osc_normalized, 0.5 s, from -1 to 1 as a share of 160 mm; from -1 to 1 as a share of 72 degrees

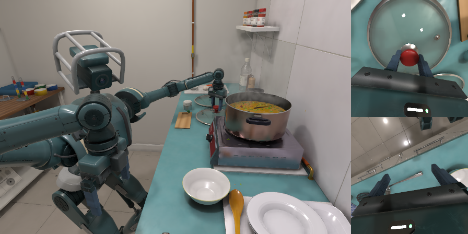R 324 -348 1046, 0 0 -100, 0 100 0, 110. L 447 559 921, -1 0 -100, -86 51 0, 44. Base. Camera 603 -660 1411, -30 86 -41, 95 32 -3

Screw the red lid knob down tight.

[0.000, 0.000, 0.000, 0.000, 0.000, 0.000, -1.00, 0.000, 0.002, -0.007, -0.006, -0.005, -0.688, 0.39, 0.000, 0.000, 0.000]
